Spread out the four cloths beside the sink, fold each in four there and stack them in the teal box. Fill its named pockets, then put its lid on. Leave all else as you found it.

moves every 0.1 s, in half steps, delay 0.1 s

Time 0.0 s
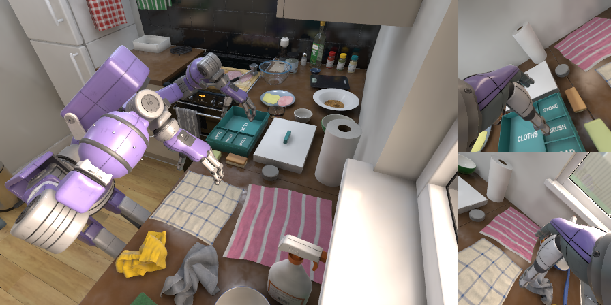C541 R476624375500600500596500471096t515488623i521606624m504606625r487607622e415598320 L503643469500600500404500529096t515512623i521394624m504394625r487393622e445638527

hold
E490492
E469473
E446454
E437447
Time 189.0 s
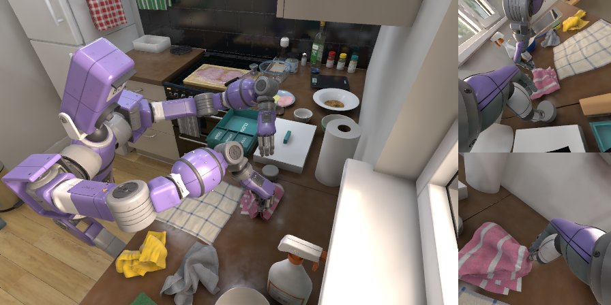C541 R521671383500600500591500460000t513539625i521550626m503550626r488547621e440619343 L527657435507599491512509599047t515484624i521422625m504422625r488422621e471642491

hold
R501504502
R501508504
R502512506
R502516506
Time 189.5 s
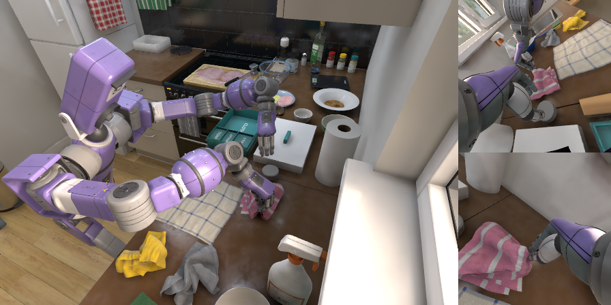C541 R521672383500600500591500460000t513539625i521550626m503550626r488547621e441619344 L527657435507599491512509599047t515484624i521422625m504422625r488422621e471642491

R502518506
R501520504
R501522502
R500522500
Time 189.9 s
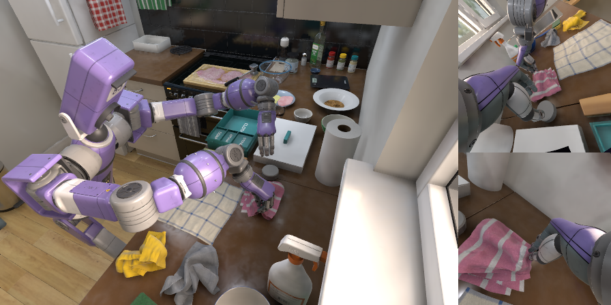C541 R521676385500600500591500460000t513539625i521550626m503550626r488547621e441621344 L527657435507599491512509599047t515484624i521422625m504422625r488422621e471642491

R500522500
R500520500499500498500
R500516500
R499512498499500498500
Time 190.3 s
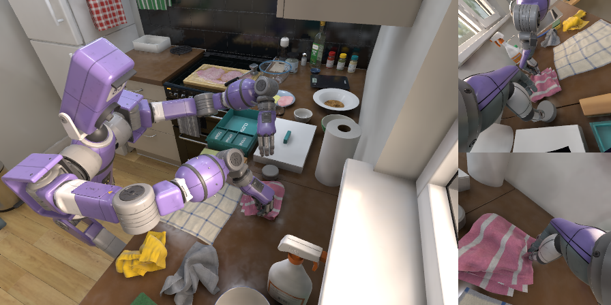C541 R521680385501600500591499460000t513539625i521550626m503550626r488547621e442623344 L527657435507599491512509599047t515484624i521422625m504422625r488422621e471642491

R499510498
R500508500
hold
R500502500
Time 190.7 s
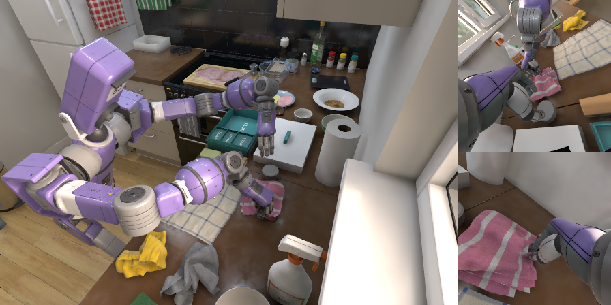C541 R521682384502600499591498460000t513539625i521550626m503550626r488547621e442624344 L527657435507599491512509599047t515484624i521422625m504422625r488422621e471642491

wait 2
R500502500t506536481i497478489m502491494r500503501
R501504502t503514493i499496497m501504498r500509501
R501504502t502489500i500517501m501515500r498527502
Rt502479500i499522500m501519500r499526500
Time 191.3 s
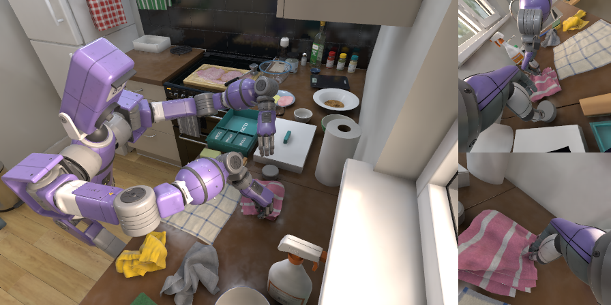C541 R521683384502600499591498460000t513539624i522551626m503552626r487550622e442624344 L527657435507599491512509599047t515484624i521422625m504422625r488422621e471642491

Rt502474501i499522500m501516500r500519499
Rt500483500i500513499m500512500r501507498
Rt500491500
Rt500496500i500501500
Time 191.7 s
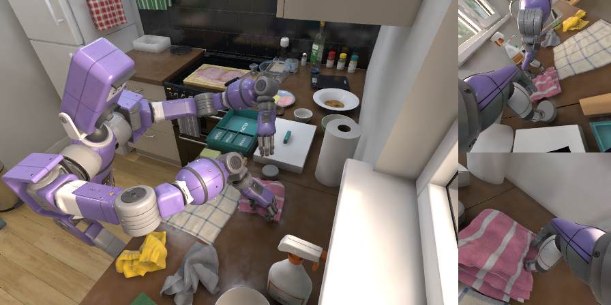C541 R521683385502600499591498460041t515518624i521574626m504572625r487576622e442625344 L527657435507599491512509599047t515484624i521422625m504422625r488422621e471642491

Rt500501500
Rt500503500
hold
Rt500502500
Rt500502500
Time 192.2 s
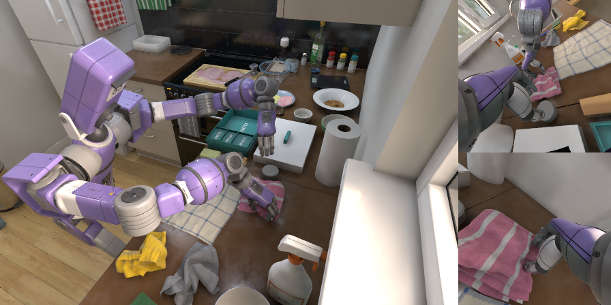C541 R521683385502600499591498460042t515518624i521575626m504575625r487576621e442625344 L527657435507599491512509599047t515484624i521422625m504422625r488422621e471642491

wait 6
R500490500
R499476498
R497462497501500502500
R494456493501500504500
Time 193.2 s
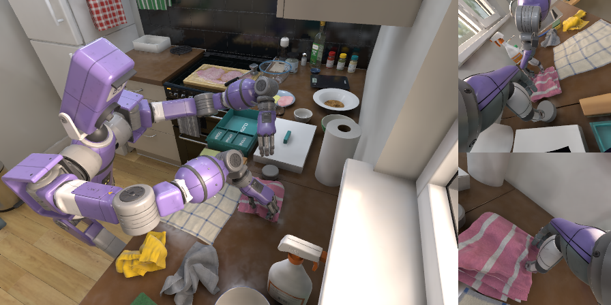C541 R521680384502600499591498460042t515519624i521575626m504575625r487576621e442623344 L527657435507599491512509599047t515484624i521422625m504422625r488422621e471642491

R488452487
R479456479500498500500
R467458468500496500500
R457464461501496502500
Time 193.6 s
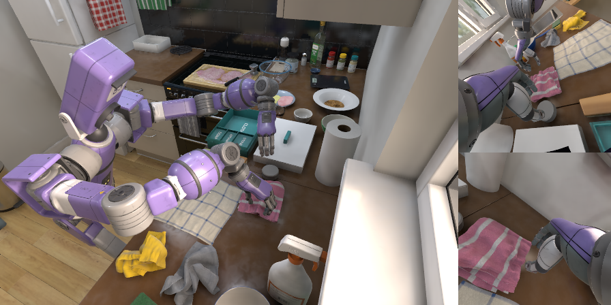C541 R518670381501600500592499461042t515519624i521575626m504575625r487576621e439618340 L527657435507599490512509599047t515484624i521422625m504422625r488422621e471642491

R448466453501496502500
R448470451500494500500
R450472452500494500500
R455474453
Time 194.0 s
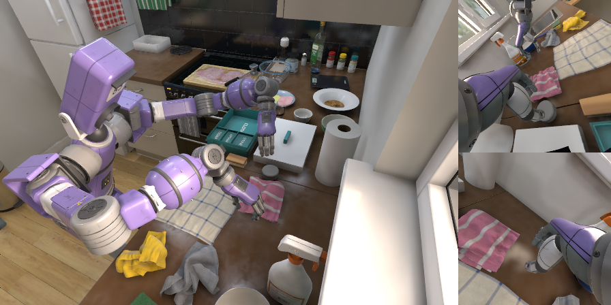C541 R506662370501600500594499465042t515519624i521575626m504575625r487576621e428613325 L527657435507599490512509599047t515484624i521422625m504422625r488422621e471642491

R457474452501496502500
R457476452501496502500
R456476451498496501500
R458478452498496501500e449492461
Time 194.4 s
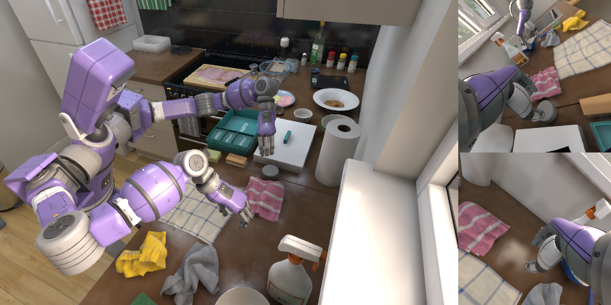C541 R496657359501600500594499467042t515519624i521575626m504575625r487576621e417612315 L527657435507599490512509599047t515484624i521422625m504422625r488422621e471642491

R462480455501496502500e450494465
R464484456501496502500e453500468
R468486462500496500500e458504473
R474490470e466504479
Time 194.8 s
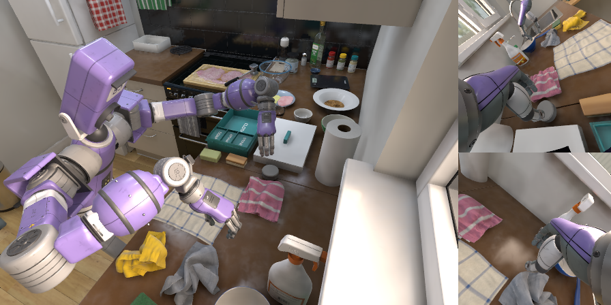C541 R489653351500600500595500470042t515519624i521575626m504575625r487576621e409611309 L527657435507599490512509599047t515484624i521422625m504422625r488422621e471642491

R483494478501498502500e477504486
R489496484e483500491
R493498492
hold
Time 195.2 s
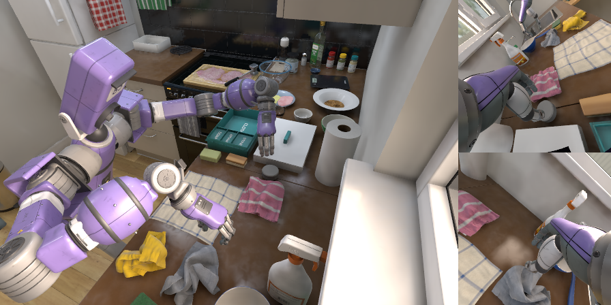C541 R485652346500600500596500471042t515519624i521575626m504575625r487576621e403612306 L527657435507599491512509599047t515484624i521422625m504422625r488422621e471642491

hold
hold
L500500492500502500500
L499502482500504500500
L495504468502506499500
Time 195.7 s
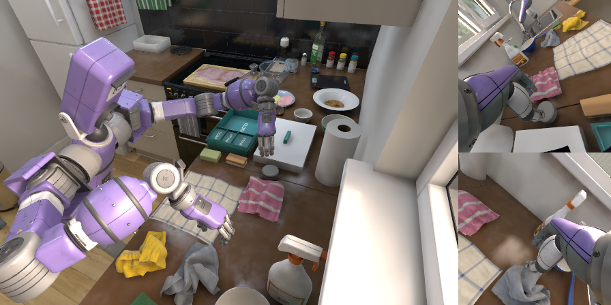C541 R485652346500600500596500471042t515519624i521575626m504575625r487576621e403612305 L527657434507599490512509599047t515484624i521422625m504422625r488422621e471642491

L494508460504506499500
L494512454504508499500
L494516452502510499500
L496520451502510499500e506500471
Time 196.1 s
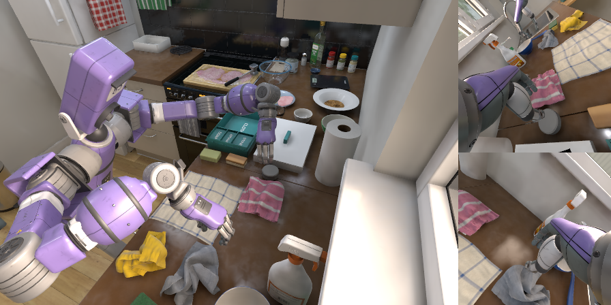C541 R485652346500600500596500471042t515519624i521575626m504575625r487576621e403612305 L526659425507599492518506598047t515484624i521422625m504422625r488422621e473642485

L496524453502510499500
L496524459502510499500
L497528461502510499500
L498530465504510499500
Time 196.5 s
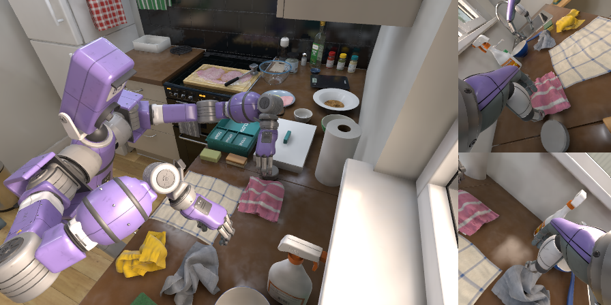C541 R485652346500600500596500471042t515519624i521575626m504575625r487576621e403612305 L525664416507600493525505597047t515484624i521422625m504422625r488422621e474643478

L498534467504510499500
L499538469502510501500
L500544473502510501500
L501546483501508502500
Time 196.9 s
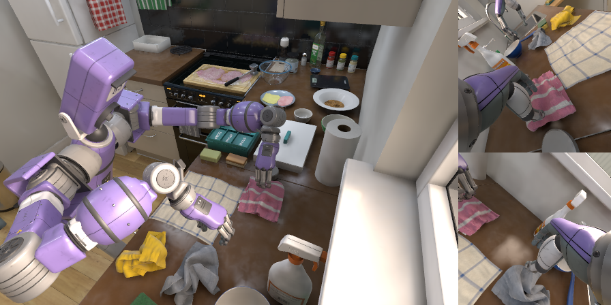C541 R485652346500600500596500471042t515519624i521575626m504575625r487576621e403612305 L525672409506600495533503594047t515484624i521422625m504422625r488422621e475644471

L500542494500504500500
L500536500
L500530500
L500524500
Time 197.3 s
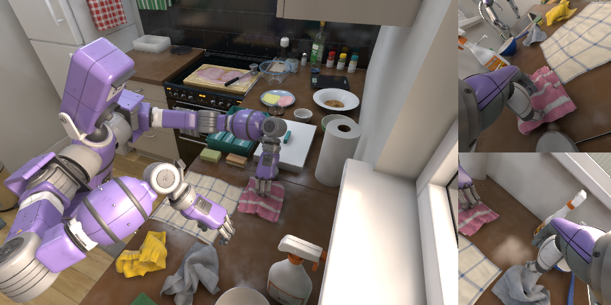C541 R485652346500600500596500471042t515519624i521575626m504575625r487576621e403612305 L525681407506600495535502593047t515484624i521422625m504422625r488422621e474648469

L500516500
L500508500
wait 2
Lm500498501
Lt500496500i500502500m500502501r500502500
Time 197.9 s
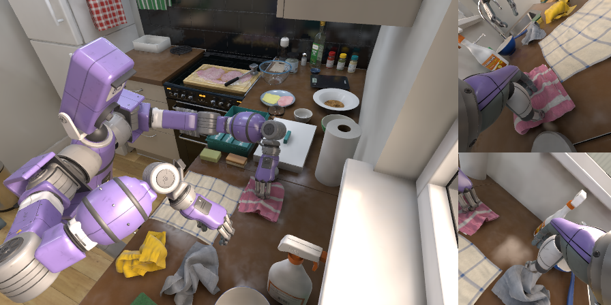C541 R485652346500600500596500471042t515519624i521575626m504575625r487576621e403612305 L525683407506600495535503594046t515484624i521423625m504424625r488422621e474650469

Lt500494500i500505500m500504500r500505500
Lm500504500
Lt500495500i500504500m500505500r500505500
L501504502t500496500i500504500r500504500
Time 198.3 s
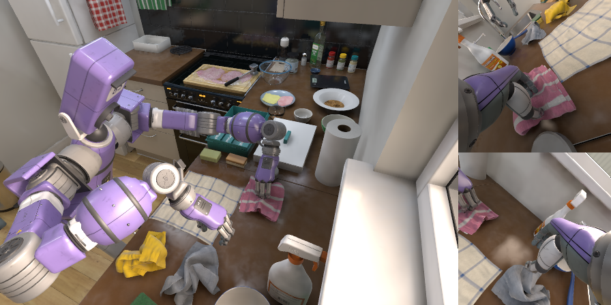C541 R485652346500600500596500471042t515519624i521575626m504575625r487576621e403612305 L525683407506600495535503593036t515479624i521427625m504428625r488427621e474650469

Lt500496500i500504500m500504501r500504500
Lt500495500i500504500m500504500r500504500
Lt500495500i500505500m500504500r500504500
Lt500495500m500505500r500504500
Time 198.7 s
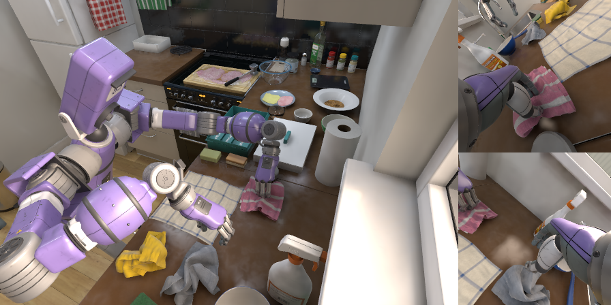C541 R485652346500600500596500471042t515519624i521575626m504575625r487576621e403612305 L525683407506600495535503593028t515475625i521431625m504432625r488432621e474650469

Lt500495500i500505500r500504500
Lt500495500i500505500m500504501r500504500
Lt500495499i500505500m500504500r500504500
Lt500494499i500505500m500505500r500504500
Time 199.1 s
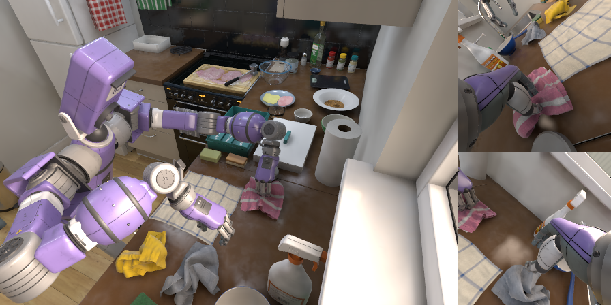C541 R485652346500600500596500471042t515519624i521575626m504575625r487576621e403612305 L525683407506600495535503593018t515470625i521437625m504436625r488437621e474650469

Lt500494500i500505500m500505500r500504500
Li500505500m500505500r500504500
Lt500495500i500506500m500505500r500504500
Lt500492499i500507500m500505500r500504500
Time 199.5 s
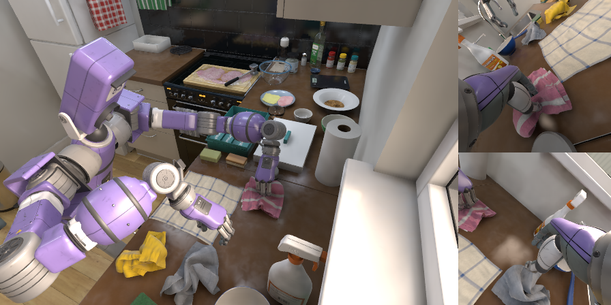C541 R485652346500600500596500471042t515519624i521575626m504575625r487576621e403612305 L525683407506600495535503593012t515467625i521441626m504440625r488442621e474650469

Lt500496499i500508499m500505500r500504500
Li500509499m500501500r500505500
Lt500486496i499509497m500503498r500507500
Lt502470489i498516493m501507496
